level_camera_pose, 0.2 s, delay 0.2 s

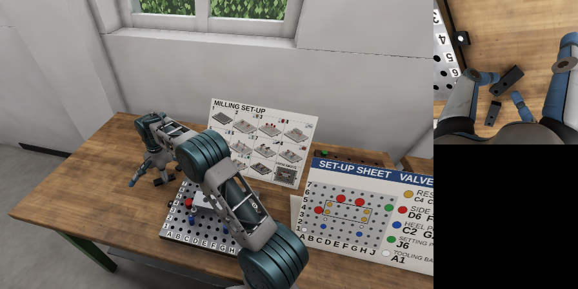R -221 655 513, 0 100 0, -44 0 90, 40, tips 0 -30 157, 124 0 138, 0 29 157, -124 0 138. Base. Head 14 43. Camera 1552, 0 68 73, 100 0 0
R445664378500600500456500590040t500500500i500500500m500500500r500500500 B500500500 E500500

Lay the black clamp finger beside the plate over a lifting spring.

R445668378500600500456500590040i499500500 E499500
